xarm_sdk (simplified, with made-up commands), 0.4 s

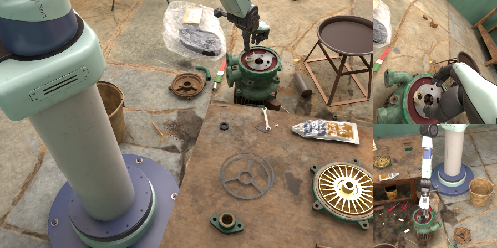R 693 100 364, 3 -3 -100, 92 39 1, 47, tips 15 16 124, 23 78 125, 6 78 125, -10 40 66, -22 39 60. Camera -54 -648 1187, 32 55 -77, 82 -57 -6
arm.set_servo_cartesian([693.1, 99.7, 364.0, 179.2, 2.1, 113.2])
arm.set_gripper_position(420)
arm.move_thumb(15.2, 15.5, 124.2)
arm.move_index(23.4, 77.8, 125.2)
arm.move_middle(6.4, 78.0, 125.2)
arm.move_ring(-9.8, 39.9, 65.9)
arm.move_little(-21.6, 39.0, 59.5)

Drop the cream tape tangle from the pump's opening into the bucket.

arm.set_servo_cartesian([696.1, 101.9, 361.3, 178.8, 2.2, 113.2])
arm.set_gripper_position(422)
arm.move_thumb(15.3, 15.3, 124.2)
arm.move_index(23.4, 78.0, 125.2)
arm.move_middle(6.4, 77.9, 125.2)
arm.move_ring(-9.9, 40.0, 65.9)
arm.move_little(-21.4, 39.0, 59.8)
